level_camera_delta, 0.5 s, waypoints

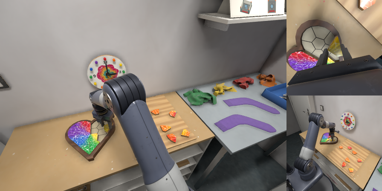R -222 632 495, 1 100 0, 95 -1 -31, 43. Base. Camera 709, 0 63 78, 100 0 0

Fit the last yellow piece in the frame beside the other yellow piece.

R467511460500516500491 B500500500
